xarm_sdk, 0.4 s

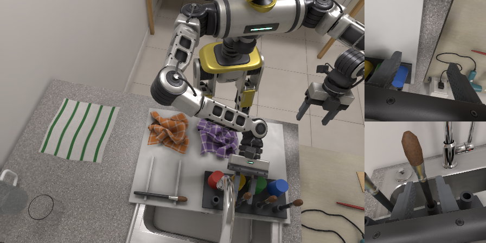R 615 -165 298, 88 -33 -35, -35 -94 1, 32. L 416 111 353, 24 -10 -97, 35 94 0, 72. Base. Camera 702 -379 1011, -45 10 -89, 16 99 3
right.set_servo_cartesian([615.3, -164.9, 297.9, 179.1, -69.2, -19.7])
right.set_gripper_position(250)
left.set_servo_cartesian([416.4, 111.1, 352.9, -179.8, 15.2, 159.6])
left.set_gripper_position(553)
base.move(0.0, 0.0, 0.0)

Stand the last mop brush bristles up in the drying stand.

right.set_servo_cartesian([596.4, -157.3, 305.4, 179.1, -69.2, -19.7])
base.move(-0.1, 0.0, 0.0)
